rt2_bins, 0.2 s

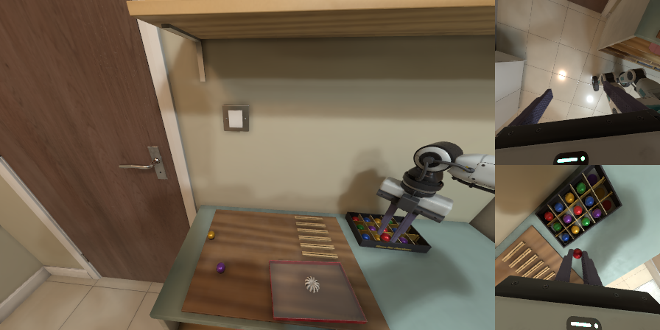R 309 -545 104, 0 1 -100, -96 -29 0, 22. L 271 400 196, 0 0 -100, 0 -100 0, 128. Base. Head -21 30. Camera 154 -32 530, 81 -31 -50, -36 -93 0

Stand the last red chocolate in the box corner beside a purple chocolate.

0 122 90 128 128 128 128 214 128 128 128 128 128 128 0 128 128 128 128 128
